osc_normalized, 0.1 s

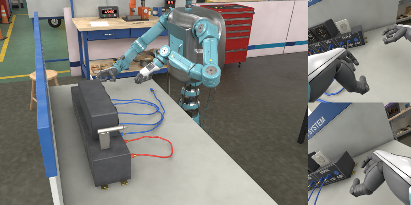R 610 86 76, 23 92 -31, 97 -24 0, 25, tips 16 19 106, 16 74 107, 7 44 74. L 424 197 91, 12 -37 -92, -93 -37 3, 24, tips 16 -20 107, 16 -75 108, 6 -44 74. Base. Camera 910 1631 710, -33 -84 -44, -93 36 2

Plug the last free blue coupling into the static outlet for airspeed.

[0.000, 0.000, 0.000, 0.000, 0.000, 0.000, 0.48, 0.000, 0.000, 0.000, 0.000, 0.000, 0.000, 0.000, 0.000, 0.000, -0.073, -0.050, -0.028, 0.001, -0.005, -0.112, 0.49, 0.000, 0.000, 0.000, 0.000, 0.000, 0.000, 0.000, 0.000, 0.000, 0.000, 0.000, 0.000]
